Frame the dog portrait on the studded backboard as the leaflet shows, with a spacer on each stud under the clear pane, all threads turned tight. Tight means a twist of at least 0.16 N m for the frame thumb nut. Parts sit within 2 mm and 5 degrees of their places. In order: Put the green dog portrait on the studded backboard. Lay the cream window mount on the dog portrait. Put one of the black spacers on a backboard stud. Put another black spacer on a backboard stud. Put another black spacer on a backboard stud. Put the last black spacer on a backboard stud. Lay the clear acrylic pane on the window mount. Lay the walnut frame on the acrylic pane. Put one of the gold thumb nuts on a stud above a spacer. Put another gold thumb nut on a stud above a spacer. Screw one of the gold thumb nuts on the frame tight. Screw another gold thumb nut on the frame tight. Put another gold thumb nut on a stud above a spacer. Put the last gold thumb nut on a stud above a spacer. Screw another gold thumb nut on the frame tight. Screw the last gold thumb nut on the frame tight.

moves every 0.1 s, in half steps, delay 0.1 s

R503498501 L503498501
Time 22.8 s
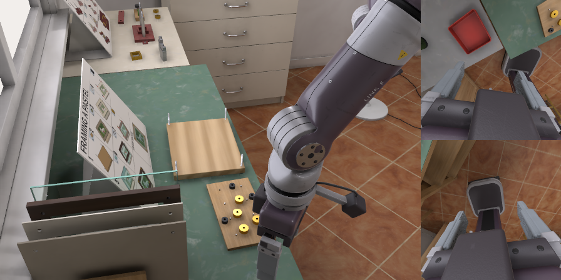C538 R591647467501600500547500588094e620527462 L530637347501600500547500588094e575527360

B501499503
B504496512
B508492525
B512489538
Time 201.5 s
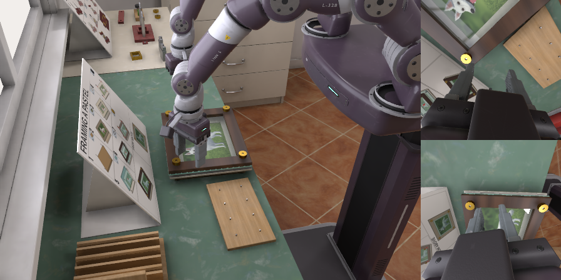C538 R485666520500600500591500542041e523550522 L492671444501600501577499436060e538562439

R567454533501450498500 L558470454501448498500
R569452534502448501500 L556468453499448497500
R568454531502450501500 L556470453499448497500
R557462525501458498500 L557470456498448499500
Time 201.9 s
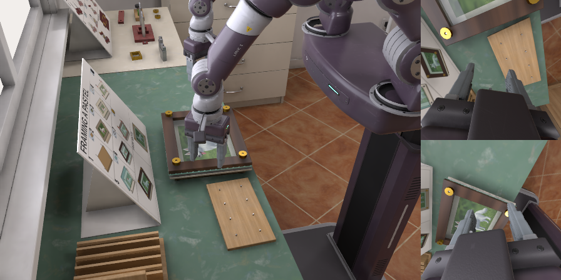C538 R498657527499600500569500572060e533538526 L503665435501600501595499469060e545552434

R542472518501468498500 L557470456498448499500
R524484510501482498500 L557468456498448499500
L558470454498448499500
L560470455500448500500
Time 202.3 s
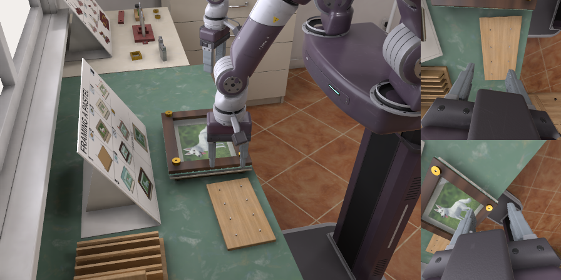C538 R507651531499600500551500586060e540532528 L515658426501600501600499506060e554543429

R502500501 L558470458500450500500
L549474466498458499500
L539482473498468499500
L522490484498482499500
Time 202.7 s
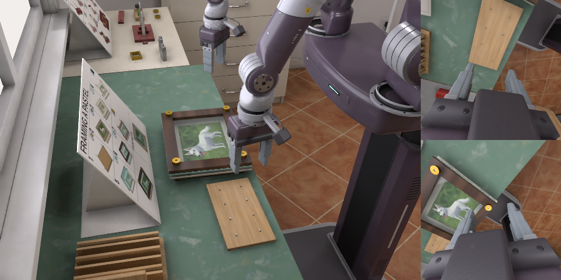C538 R507651531500600500550500586060e540532528 L525653419499600501593500537060e563536424

hold
hold
hold
hold
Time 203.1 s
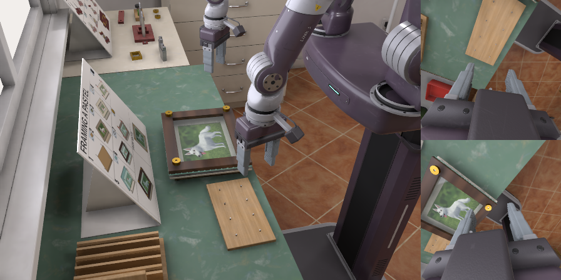C538 R507651531500600500550500586060e540532528 L529652416500600500588500547060e565535424

hold
hold
hold
hold
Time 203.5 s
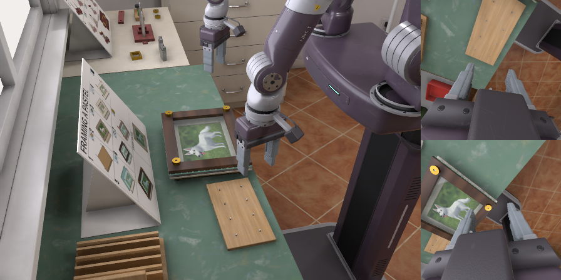C538 R507651531500600500550500586060e540532528 L529652416500600500588500547060e565535424

hold
hold
hold
hold
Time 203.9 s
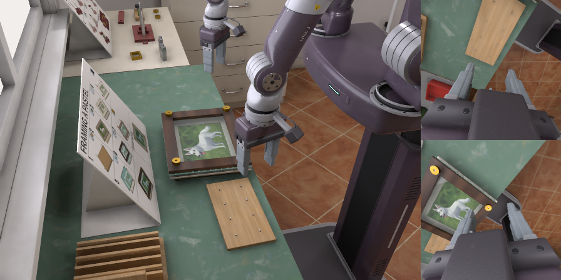C538 R507651531500600500550500586060e540532528 L529652416500600500588500547060e565535424

done
